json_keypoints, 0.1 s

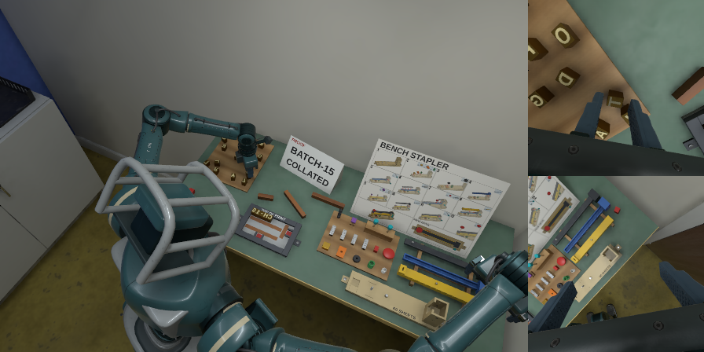R 530 -517 384, 29 -5 -96, -20 -98 -1, 110. L 482 296 51, 1 -1 -100, -42 -91 1, 34. Base. Camera -37 -395 1203, 38 45 -81, 76 -65 1
{"right": {"points": [496.1, -510.6, 498.8, 543.4, -453.3, 384.3, 517.4, -580.7, 383.6]}, "left": {"points": [481.0, 297.0, 171.5, 470.6, 271.3, 51.6, 493.3, 320.4, 51.3]}, "base": [0.0, 0.0, 0.000]}

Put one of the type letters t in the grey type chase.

{"right": {"points": [496.3, -510.9, 498.4, 543.6, -453.6, 383.9, 517.6, -581.0, 383.3]}, "left": {"points": [481.0, 296.9, 161.5, 470.6, 271.3, 41.6, 493.3, 320.4, 41.3]}, "base": [-0.1, 0.2, 0.000]}
